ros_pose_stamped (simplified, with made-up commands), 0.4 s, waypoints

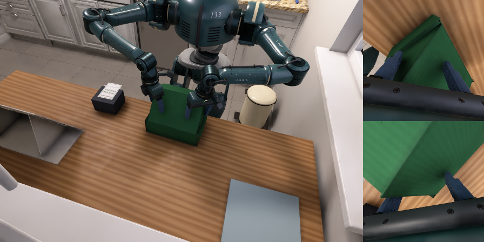R 422 -101 932, 0 14 -99, 65 75 11, 80. L 425 83 934, 1 -14 -99, 62 -77 12, 80. Base. Camera 1066 196 1621, -64 -18 -75, -30 95 3
right_pose: {position: {x: 0.4223, y: -0.1009, z: 0.9323}, orientation: {x: -0.347, y: -0.935, z: -0.069, w: 0.023}}
right_gripper: {position: 0.0802}
left_pose: {position: {x: 0.4250, y: 0.0833, z: 0.9337}, orientation: {x: 0.941, y: 0.330, z: -0.020, w: 0.069}}
left_gripper: {position: 0.0805}
base: {forward: 0.0000, left: 0.0000, turn_left: 0.000}

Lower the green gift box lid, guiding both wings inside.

right_pose: {position: {x: 0.4130, y: -0.1047, z: 0.9084}, orientation: {x: -0.347, y: -0.938, z: -0.012, w: 0.006}}
right_gripper: {position: 0.0798}
left_pose: {position: {x: 0.4164, y: 0.0866, z: 0.9097}, orientation: {x: 0.944, y: 0.331, z: -0.002, w: 0.015}}
left_gripper: {position: 0.0803}
